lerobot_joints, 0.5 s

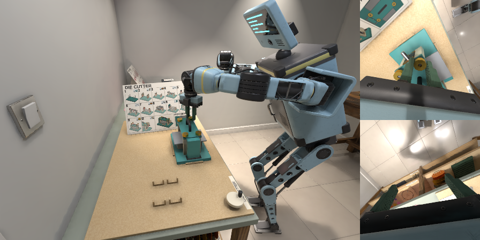R joints 107 46 -58 127 -79 114 -99, 383 -202 1041, 0 0 -100, 0 100 0, 110. L joints 129 30 -102 80 101 -87 107, 587 185 982, 0 0 -100, -86 52 0, 27. Torso joints 410. Base. Camera 539 996 1359, 12 -89 -43, -99 -12 -3
{"right_j1.pos": 107.4, "right_j2.pos": 45.9, "right_j3.pos": -58.1, "right_j4.pos": 126.7, "right_j5.pos": -79.3, "right_j6.pos": 113.9, "right_j7.pos": -98.6, "right_grip.pos": 100, "left_j1.pos": 128.7, "left_j2.pos": 30.1, "left_j3.pos": -101.6, "left_j4.pos": 79.6, "left_j5.pos": 101.3, "left_j6.pos": -86.9, "left_j7.pos": 107.0, "left_grip.pos": 25, "t1.pos": 410.1, "forward.pos": 0.0, "left.pos": 0.0, "turn_left.pos": 0.0}

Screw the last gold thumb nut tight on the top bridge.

{"right_j1.pos": 107.2, "right_j2.pos": 46.0, "right_j3.pos": -58.1, "right_j4.pos": 126.9, "right_j5.pos": -79.4, "right_j6.pos": 113.8, "right_j7.pos": -98.6, "right_grip.pos": 100, "left_j1.pos": 126.9, "left_j2.pos": 30.2, "left_j3.pos": -99.1, "left_j4.pos": 79.5, "left_j5.pos": 99.7, "left_j6.pos": -88.6, "left_j7.pos": 39.8, "left_grip.pos": 12, "t1.pos": 410.9, "forward.pos": 0.0, "left.pos": 0.1, "turn_left.pos": 0.0}
